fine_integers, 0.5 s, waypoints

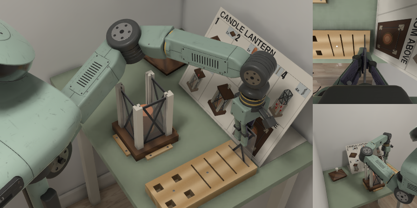R 601 -376 923, 0 0 -100, 91 -40 0, 3. Base. Camera -184 -612 1855, 58 39 -72, 56 -83 0
60133,-37630,92255,26312,17126,61,258,0,0,0

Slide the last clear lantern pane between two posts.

59812,-35399,101336,27231,15599,20,2,2,-1,-1
